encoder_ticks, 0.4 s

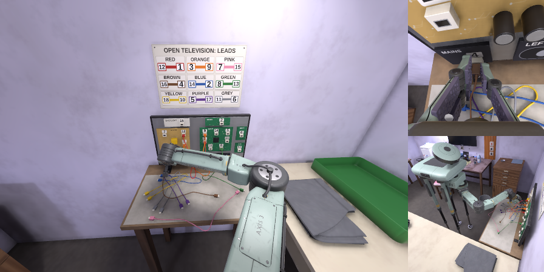R joints 40 98 -91 106 57 -60 82, 876 160 90, 70 19 -69, 3 -97 -24, 13. Torso joints 607. Base. Head -3 27. Camera 247 -5 567, 89 -5 -45, -5 -100 0
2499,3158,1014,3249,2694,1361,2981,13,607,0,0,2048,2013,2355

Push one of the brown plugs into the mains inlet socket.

2499,3157,1013,3249,2692,1362,2982,28,607,0,0,2048,2013,2355
